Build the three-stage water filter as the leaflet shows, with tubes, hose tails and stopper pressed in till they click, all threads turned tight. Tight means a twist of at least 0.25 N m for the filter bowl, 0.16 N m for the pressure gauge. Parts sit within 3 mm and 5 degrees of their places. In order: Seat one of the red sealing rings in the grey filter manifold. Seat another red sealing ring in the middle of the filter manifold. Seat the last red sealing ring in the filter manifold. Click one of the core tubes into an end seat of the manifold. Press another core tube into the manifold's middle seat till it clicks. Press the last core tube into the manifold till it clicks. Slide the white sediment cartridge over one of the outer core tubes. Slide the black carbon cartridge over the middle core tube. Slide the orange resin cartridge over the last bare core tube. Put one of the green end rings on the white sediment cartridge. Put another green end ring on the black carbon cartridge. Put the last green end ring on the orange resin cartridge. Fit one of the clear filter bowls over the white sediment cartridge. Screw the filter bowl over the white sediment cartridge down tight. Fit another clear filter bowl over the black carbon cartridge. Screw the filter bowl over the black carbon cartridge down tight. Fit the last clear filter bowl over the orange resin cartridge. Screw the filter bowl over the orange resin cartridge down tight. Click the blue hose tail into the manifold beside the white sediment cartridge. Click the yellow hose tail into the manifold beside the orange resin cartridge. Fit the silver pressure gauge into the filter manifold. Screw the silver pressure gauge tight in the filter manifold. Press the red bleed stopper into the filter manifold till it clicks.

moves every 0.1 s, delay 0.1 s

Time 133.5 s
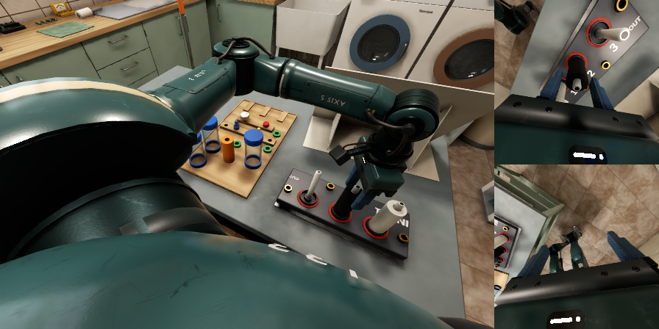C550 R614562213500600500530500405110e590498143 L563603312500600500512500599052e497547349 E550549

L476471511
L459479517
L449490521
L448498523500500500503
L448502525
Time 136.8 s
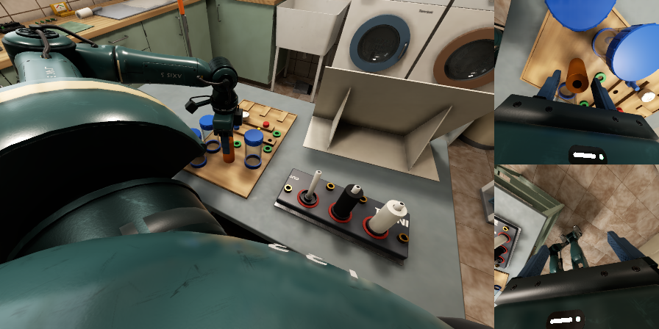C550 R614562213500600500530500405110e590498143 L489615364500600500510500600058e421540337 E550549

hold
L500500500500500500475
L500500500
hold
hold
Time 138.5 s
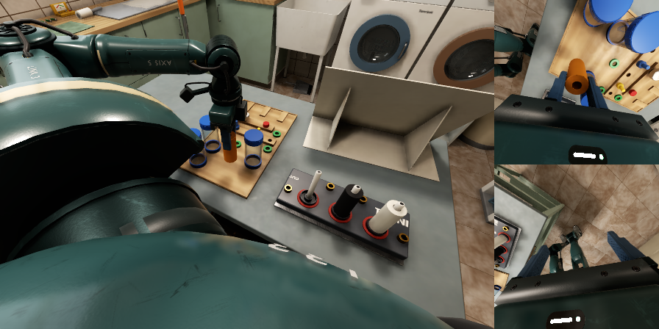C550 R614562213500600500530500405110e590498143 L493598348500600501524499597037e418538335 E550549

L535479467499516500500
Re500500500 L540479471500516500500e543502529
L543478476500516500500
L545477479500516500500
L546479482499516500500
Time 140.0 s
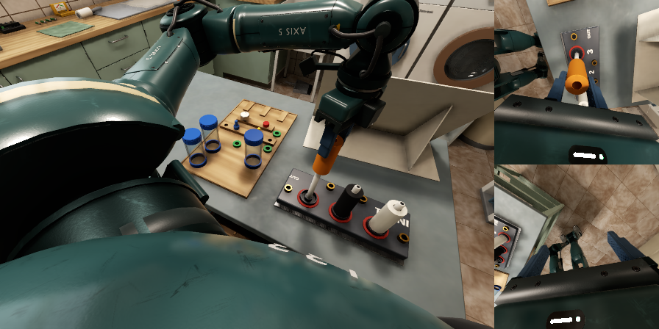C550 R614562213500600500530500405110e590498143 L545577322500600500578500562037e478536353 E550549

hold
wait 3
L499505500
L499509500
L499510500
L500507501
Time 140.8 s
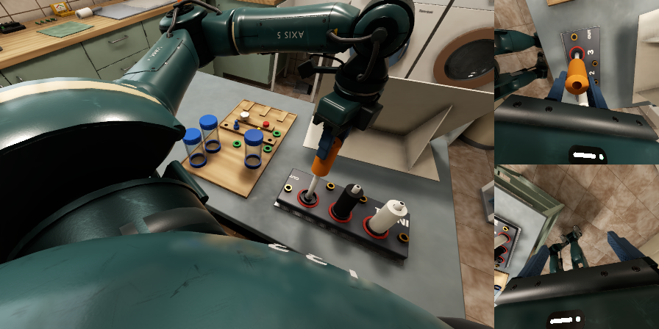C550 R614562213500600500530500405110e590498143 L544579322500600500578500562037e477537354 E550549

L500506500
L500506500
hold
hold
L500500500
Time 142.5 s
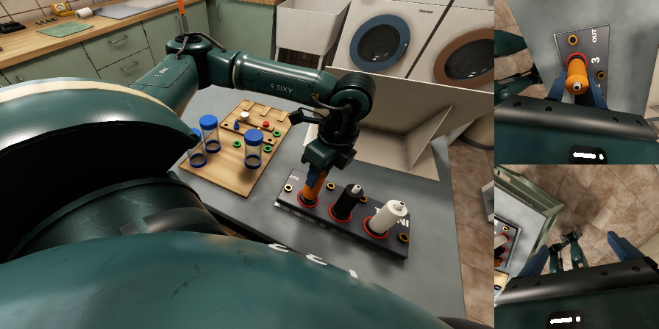C550 R614562213500600500530500405110e590498143 L544604322500600499578500562037e476548353 E550549

L500505500
hold
hold
L500500500
hold
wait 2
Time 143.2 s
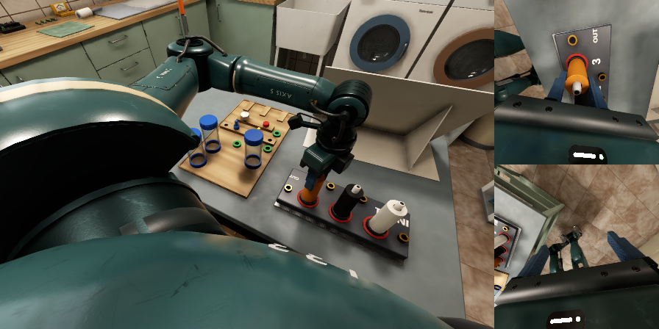C550 R614562213500600500530500405110e590498143 L544606322500600500578500562037e476549353 E550549

L500500500500500500515
hold
hold
hold
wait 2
L500492500
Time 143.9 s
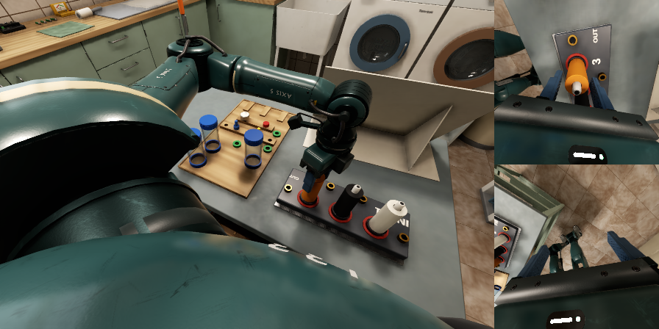C550 R614562213500600500530500405110e590498143 L544606322500600500578500562052e476549353 E550549

L500483501
L498473504500499500500
L494468509500496499500
L487471523500490500500
L479479536500484500497
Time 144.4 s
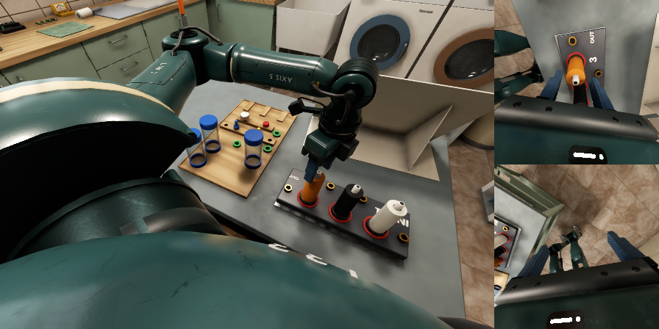C550 R614562213500600500530500405110e589498143 L543594325501600500576500565052e471544354 E550549

L475490543500481500500
L474497544500480500497
L474501543500480501500
L474502543500480500500
L473502542501480500500
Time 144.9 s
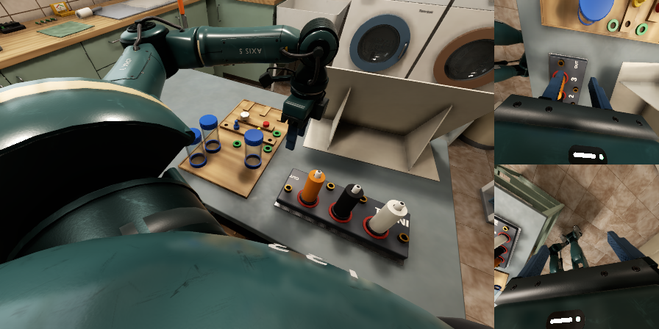C550 R614562213500600500530500405110e590498143 L531590345500600499552500585048e456543353 E550549

L472502541501480500500
L471501540500480500500
L469501538500480500497
L466502536500480501500
L463504533501480501500
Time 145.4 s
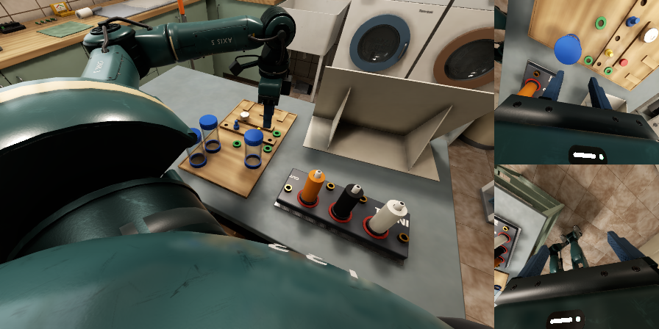C550 R614562213500600500530500405110e590498143 L515591368501600500515500599045e441542348 E550549

L461513527501482500500
L462526521500484500500
L471541514500488500500
L483550509500493500500
L491551505500497500500
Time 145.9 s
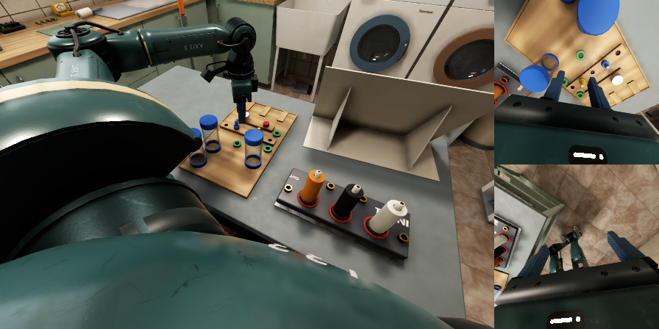C550 R614562213500600500530500405110e590498143 L498602380500600500488500599045e432542344 E550549

L496545503501498500500
L498534501
L499523500e505502503
L500511500e503499502
hold
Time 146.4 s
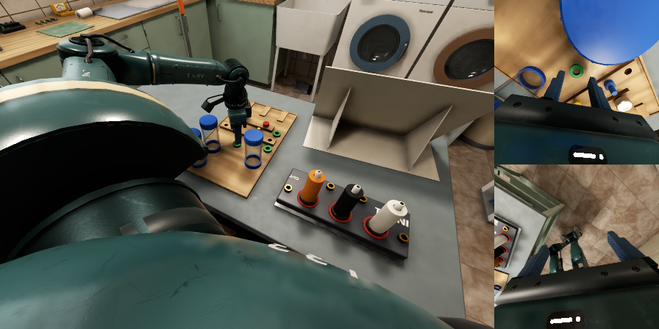C550 R614562213500600500530500405110e590498143 L495623381500600500484500599045e433545345 E550549

hold
hold
hold
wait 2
L499508499
L498516499
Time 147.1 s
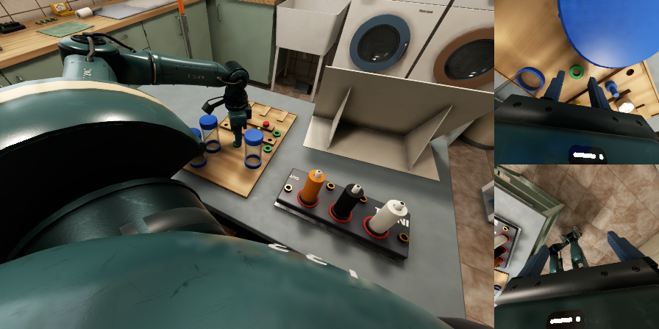C550 R614562213500600500530500405110e589498143 L495624381501600500484500599045e433545345 E550549

L499517499
L500512500
L500507500
hold
hold
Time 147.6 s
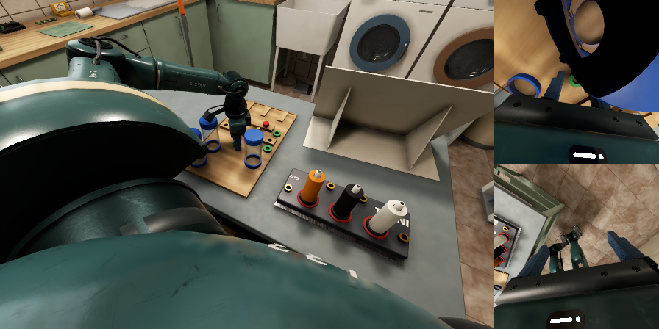C550 R614562213500600500530500405110e589498143 L495630381501600500484500599045e434547345 E550549

L500500500500500500481
hold
hold
hold
hold
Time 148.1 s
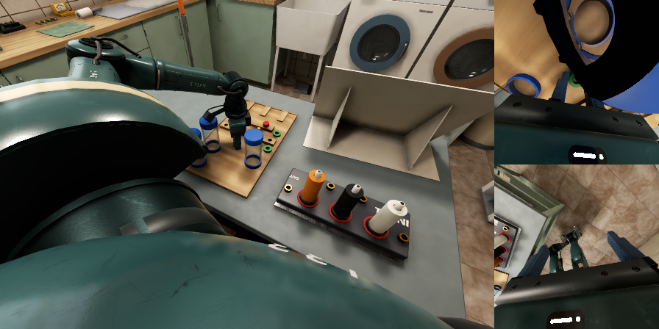C550 R614562213500600500530500405110e590498143 L495630381501600500484500599029e434547345 E550549

hold
L500490500
L501479499
L502464499
L503454498499501500500
L508446496499502500500
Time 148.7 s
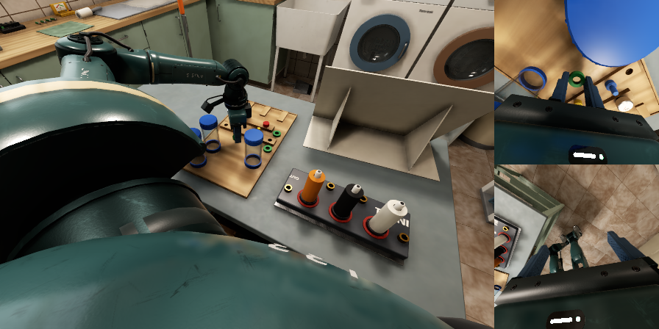C550 R614562213500600500530500405110e590498143 L496616380501600500484500599029e431544344 E550549

L513446494500503501500
L521451490500505501500
L531458485499508500500
L540473479499510500500
L547486474500512500500e531498514
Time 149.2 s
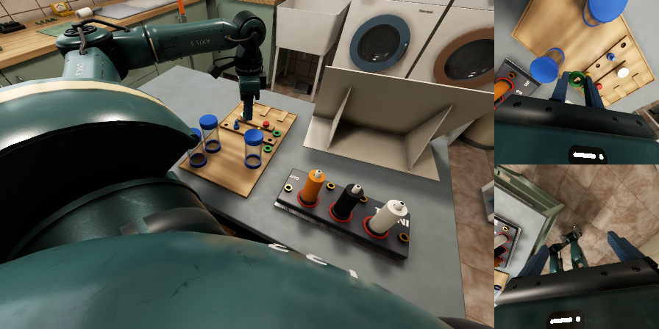C550 R614562213500600500530500405110e590498143 L506594375500600500494500600029e435542346 E550549

L548495469500513500500
L547496466500513500500
L545498464500513500500
L543497462500513499500
L542497461500513499500
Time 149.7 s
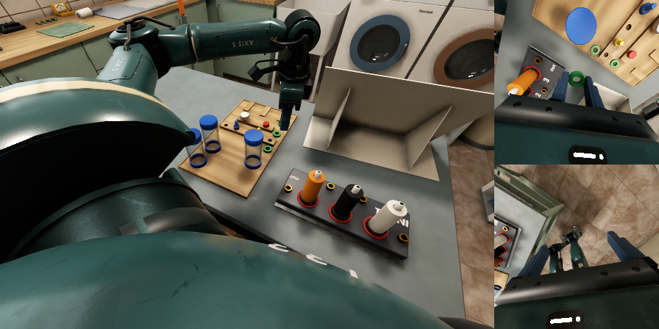C550 R614562213500600500530500405110e590498143 L533591355500600500519500598029e457543353 E550549

L541496460500513500500e542498504
L540496458499514500500e543496502
L539497458499513500500
L539497458500513499500
L539496457500513499500
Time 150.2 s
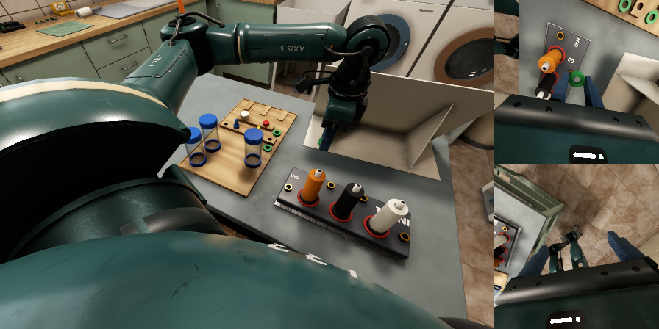C550 R614561213500600500530500405110e589498143 L551588336500600500540500592029e476541354 E550549

L538497457500513500500
L538497456500513500500
L537497457500513500500
L537497457499513499500
L534501461499512499500
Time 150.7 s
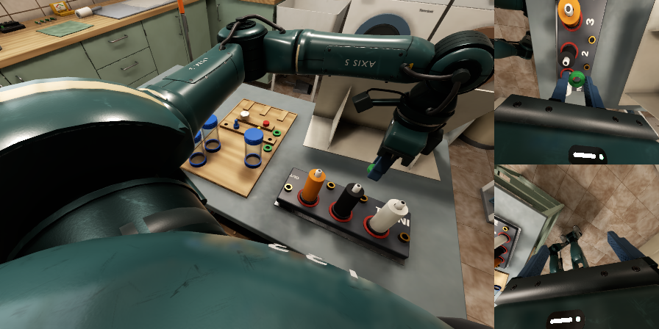C550 R614561213500600500530500405110e589497143 L573587311500600500562500578029e506540345 E550549

L529506467500510499500
L517511479500506500500
L508514491
L502510499
hold
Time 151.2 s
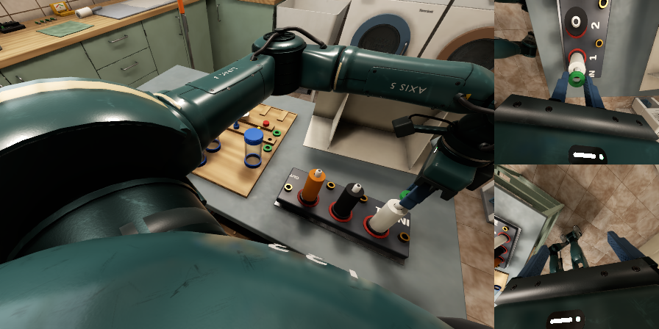C550 R614561213500600500530500405110e589497143 L581591301500600499570500572029e516542339 E550549

hold
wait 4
L500504500
L500509501
L500510501
L500508500
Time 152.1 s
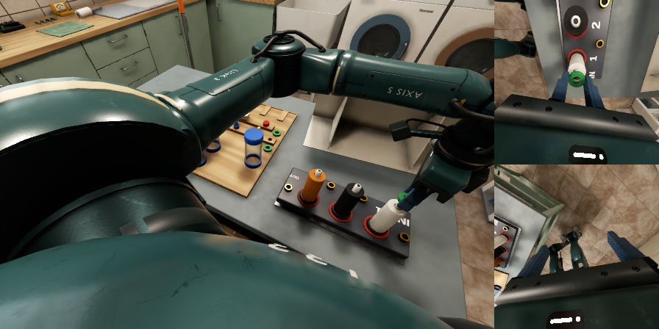C550 R614561213500600500530500405110e589498143 L581593301500600499570500572029e516543339 E550549

L500508500
L500508500
L500507500
L500506500
L500504500
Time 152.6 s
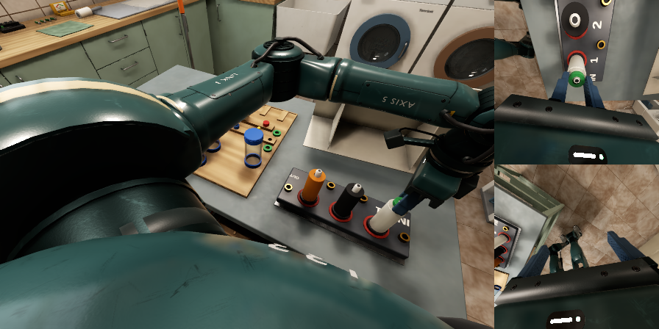C550 R614561213500600500530500405110e589498143 L581597301500600499570500572029e515546339 E550549

L500502500
hold
hold
L500500500500501500515
hold
hold
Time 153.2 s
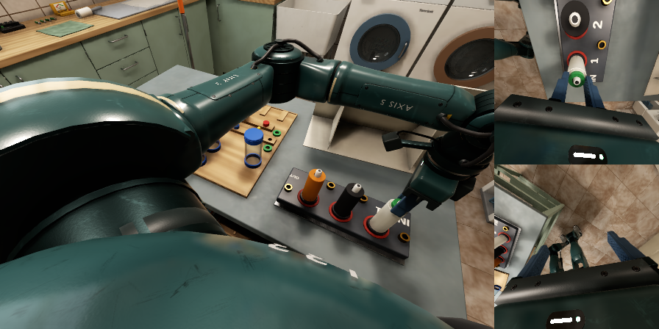C550 R614561213500600500530500405110e589498143 L581598301500600499570500571034e515546339 E550549

hold
hold
hold
L499490500500499500500
L498479503500497500500
L492471512500486500500
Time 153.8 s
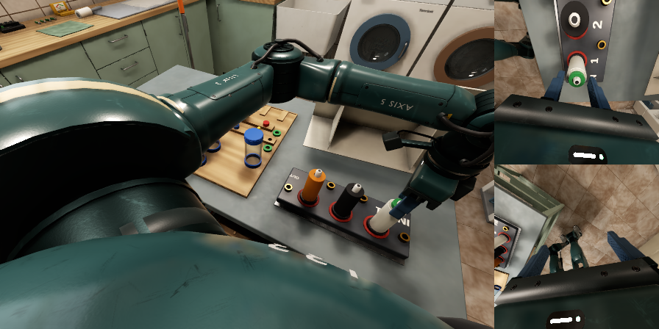C550 R614561213500600500530500405110e589498143 L581596301500600499570500572044e515544339 E550549

L484471522500475500500
L477481530500466500500
L475494533500462500500
L474504535500459500500
L474509535501459500497
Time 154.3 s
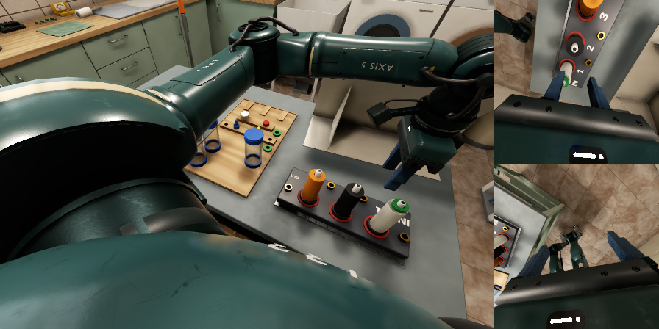C550 R614561213500600500530500405110e589498143 L571586315501600499524500597044e501541347 E550549

L474513535501460501500
L475515535500460501500
L475515535500460500500
L475515535500460500500
L475514536500460500500e469502505
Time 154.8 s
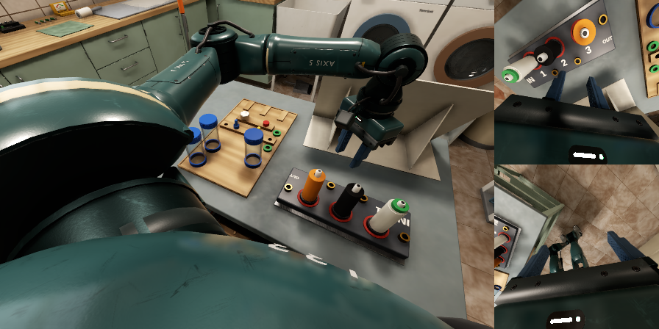C550 R614561213500600500530500405110e589498143 L559593331501600500459500591041e487544352 E550549

L476515536500459500500
L477515536501460500500
L477516537500460500497
L478514537500460500497
L479514537500460500500
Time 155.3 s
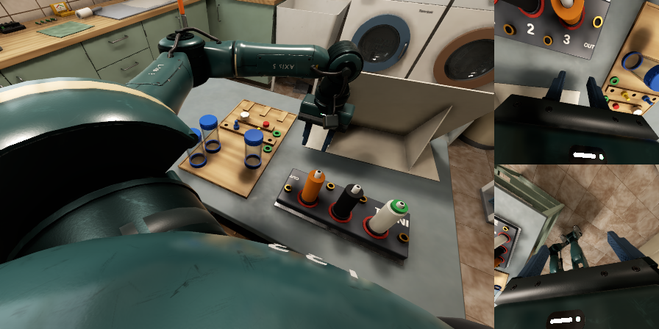C550 R614562213500600500530500405110e590498143 L546602353501600500406501533038e469547354 E550549

L481514538500459501500
L482515538500460500500
L483515540501460500500
L484514540501460500500
L487514541500460500500
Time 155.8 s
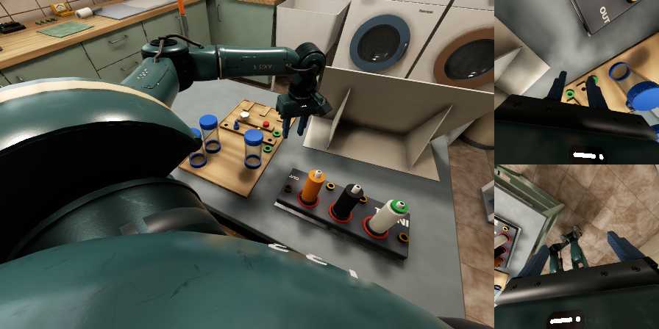C550 R614562213500600500530500405110e590498143 L536610373500600500408500461038e463550353 E550549

L489516541500461500500
L491520539500464500500
L494522533501470500500e514505500
L496521521501481500500
L498517510501491500500
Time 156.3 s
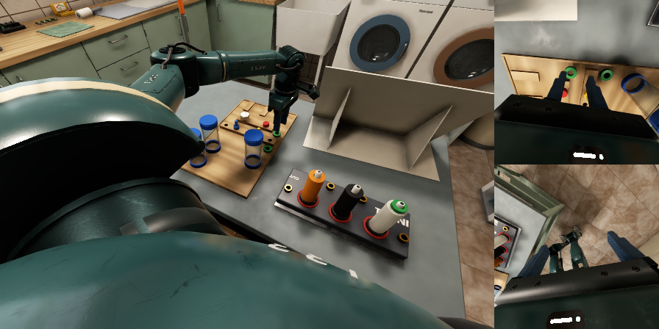C550 R614562213500600500530500405110e590498143 L532619391500600499445500416038e468553353 E550549

L499510503500497500500
hold
L501500500
hold
hold
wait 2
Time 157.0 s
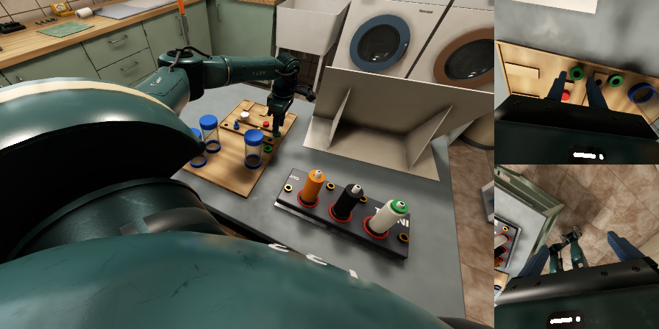C550 R614562213500600500530500405110e590498143 L531623394500600500453500412038e470554353 E550549

L499508500
L499515500
L499517500
L500513501
L500507501
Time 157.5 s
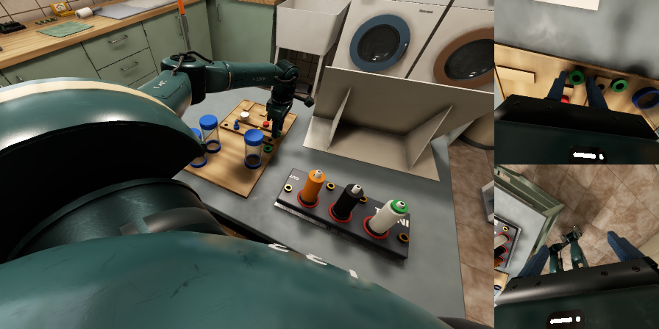C550 R614562213500600500530500405110e590498143 L531629394500600500453500412038e471556352 E550549

hold
hold
L500500500500500500488
hold
hold
hold
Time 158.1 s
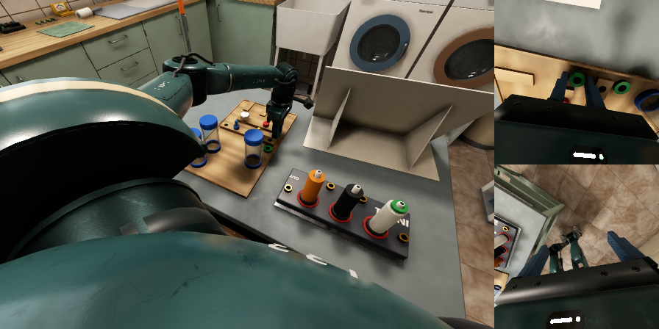C550 R614562213500600500530500405110e590498143 L531630394500600500453500412029e471557352 E550549

hold
hold
L500492499
L501483496500501500500
L505472488500504500500
L509467478500508500500
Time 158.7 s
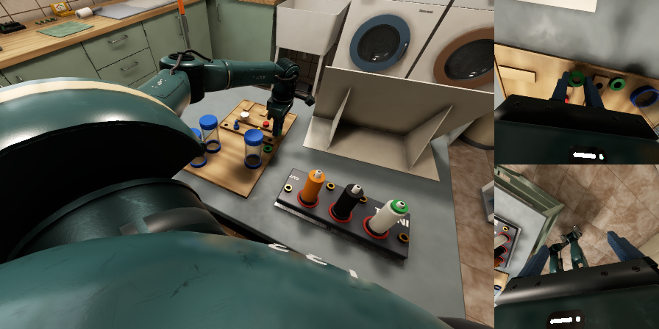C550 R614562213500600500530500405110e590498143 L532623392500600500451500413029e469554353 E550549

L513468466500513500500
L516472459500516500500
L518477455500517500500
L518480454500517500500
L519482454499517500500
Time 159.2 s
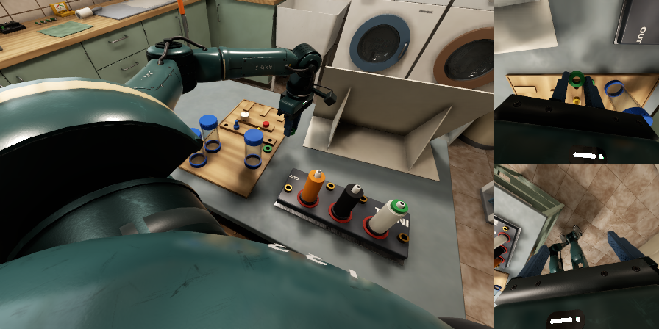C550 R614562213500600500530500405110e590498143 L539610373500600501431501427029e466550353 E550549

L519482454499517500500
L519482453499517501500
L519482453500518501500e517492501
L519482453500518500500
L518482454499517500500
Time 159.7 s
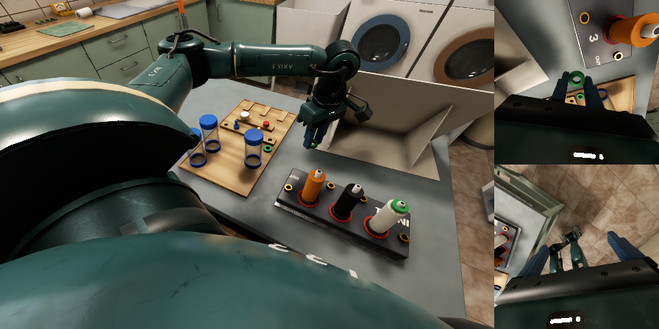C550 R614561213500600500530500405110e589498143 L549599346500600501410500456029e474546354 E550549

L519481453499517500500
L519482453499517500500
L519482453499518500500
L518483454500517500500
L517489458500516500500
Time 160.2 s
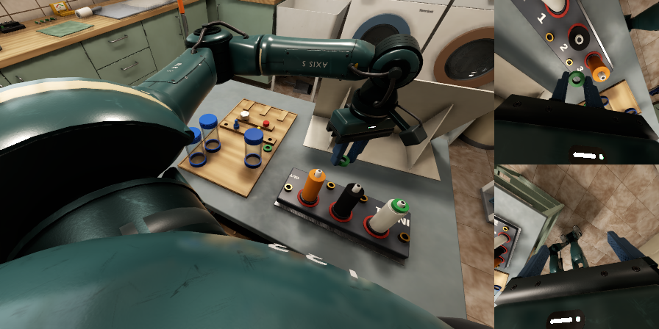C550 R614561213500600500530500405110e589497143 L558590324500600500401500483029e486544352 E550549

L514495464500513500500
L509504478499508500500
L504510491
L500509499500501500500
hold
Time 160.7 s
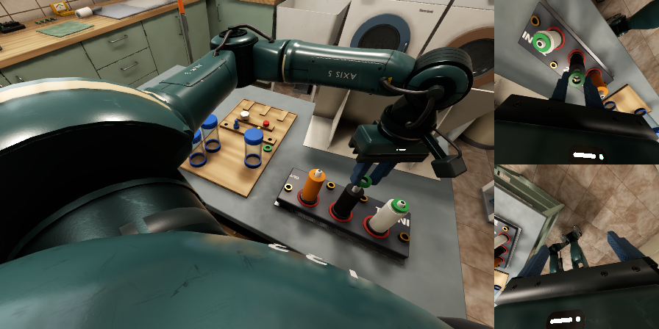C550 R614561213500600500530500405110e589498143 L563591311500600500400500499029e498544349 E550549

L500501500
hold
hold
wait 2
L500504502
L499509503
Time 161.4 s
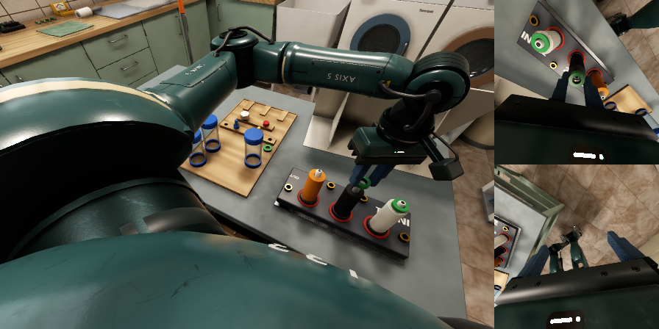C550 R614561213500600500530500405110e589498143 L563591311500600500400500499029e498545349 E550549

L499510502
L500508500
L500508500
L500508500
L500508500
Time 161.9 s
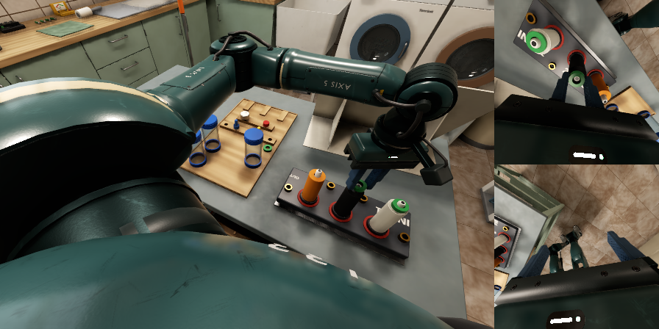C550 R614561213500600500530500405110e589498143 L563596312500600500400500499029e497547349 E550549

L500507500
hold
L500501500
hold
hold
L500500500500500500515
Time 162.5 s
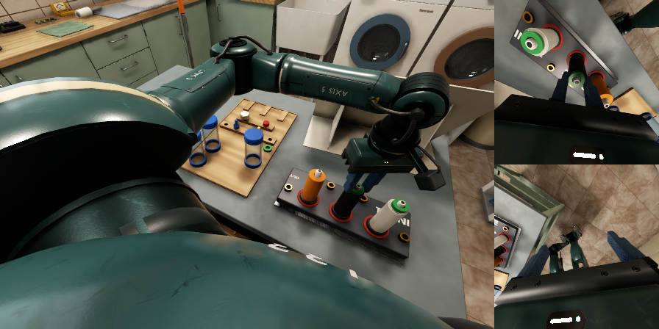C550 R614561213500600500530500405110e589498143 L563598312500600500400500499029e497548349 E550549

hold
hold
hold
hold
hold
L500490501500501500500
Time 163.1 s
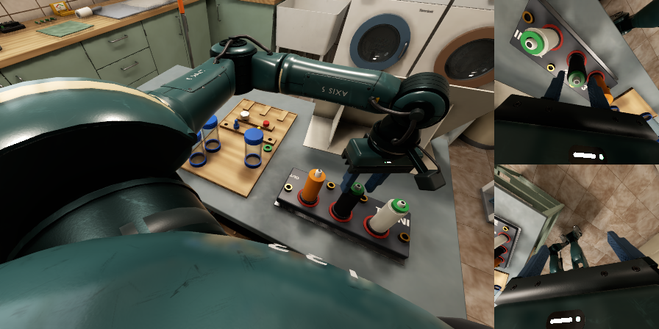C550 R614561213500600500530500405110e589498143 L563598312500600500400500499044e497548349 E550549

L499480503500505500500
L495476513500518500500
L490480523500531500500
L487489529499538500500
L487498529499541500500
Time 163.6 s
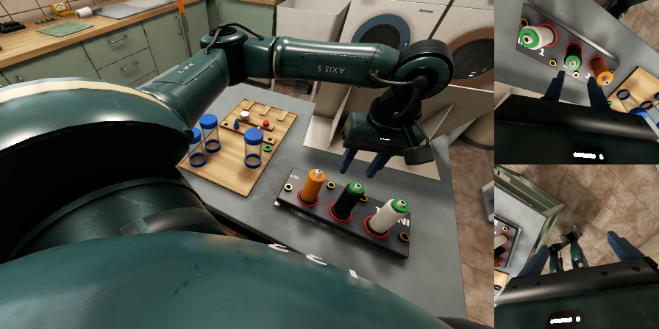C550 R614561213500600500530500405110e589498143 L559589320500600500407500537044e491543351 E550549

L487504529500541500500
L487506530500542500500e477497505
L487507529500541500500
L487507529500541500500
L486507529500542500500
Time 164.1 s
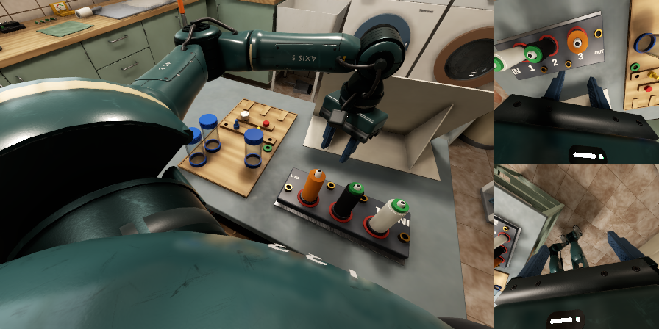C550 R614561213500600500530500405110e589498143 L553592336500600499456501590044e479543353 E550549

L486507529500542500500
L486507528500542500500
L486507528500542500500
L485507528500542500500
L484507528500541500500
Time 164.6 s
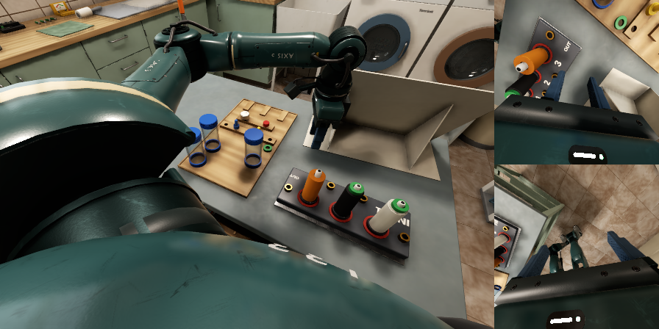C550 R614561213500600500530500405110e589498143 L545595351500600499530501596044e470544354 E550549

L483507526500541500500
L482507526500542500500e482498499
L481507525500542500500e483496499
L480507524500542500500
L477508522500542500500
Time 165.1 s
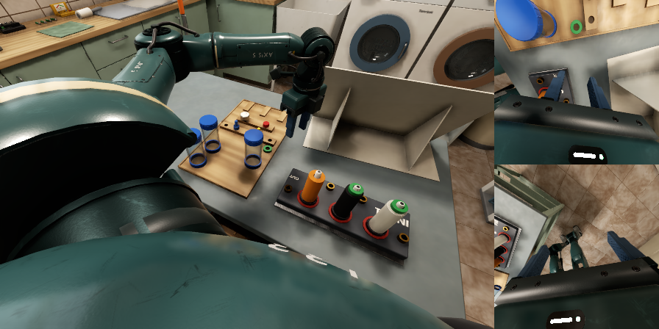C550 R614562213500600500530500405110e589498143 L536600364500600500587500550044e461544353 E550549

L474510520500541500500
L472519519500541500500
L473529517500539500500
L480538512500529500500
L488540508500518500500
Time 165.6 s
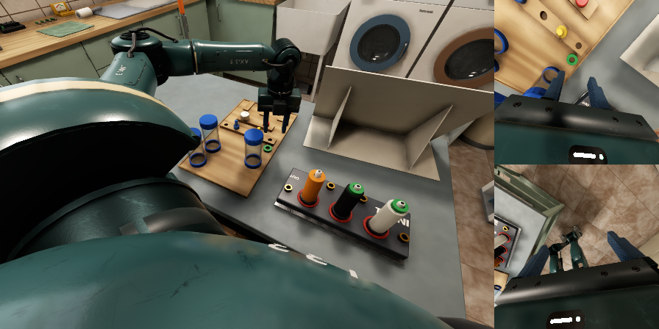C550 R614562213500600500530500405110e589498143 L524609373500600500599500489044e452546352 E550549

L494533504500509500500
L498523501
L500511500
hold
hold
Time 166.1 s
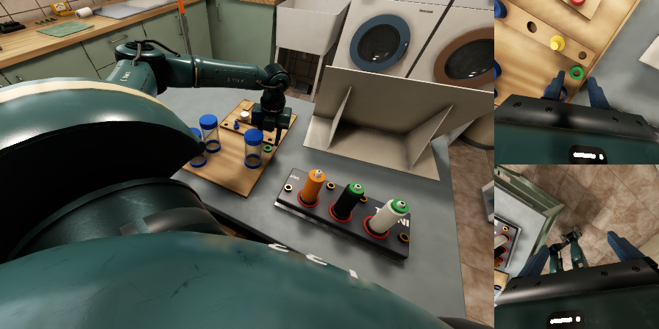C550 R614562213500600500530500405110e589498143 L521622374500600500597500477044e451550351 E550549

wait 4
L500508500
L500515500
L500516499
L500512500
L500507500
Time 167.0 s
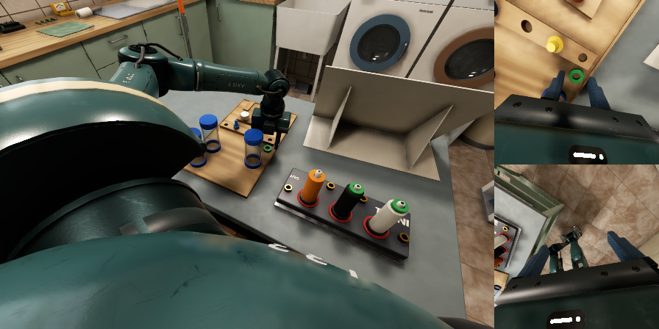C550 R614562213500600500530500405110e589498143 L521627374500600500597500477044e452552351 E550549

hold
hold
hold
L500500500500500500482
hold
hold
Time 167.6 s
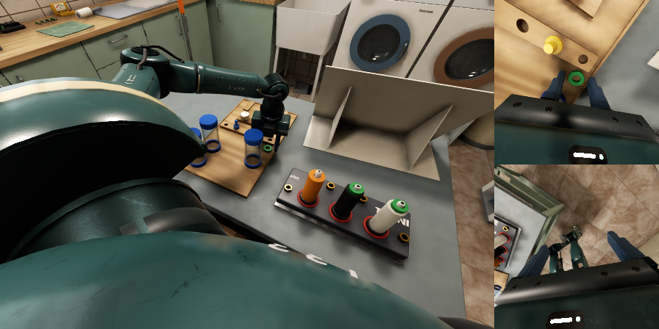C550 R614562213500600500530500405110e589498143 L521628374500600500597500478034e453552351 E550549

hold
hold
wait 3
L500492500
L500482499
L503468497500501500500
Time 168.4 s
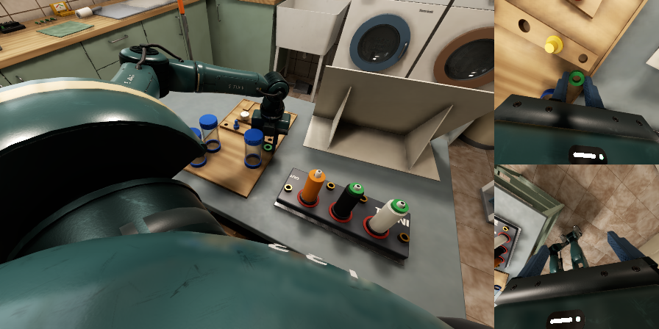C550 R614562213500600500530500405110e589498143 L521625374500600500597500477029e452551351 E550549

L508459495500503500500
L518458488500506500500e507486503
L526463481500510500500
L529470472500513501500
L528476463499515501500
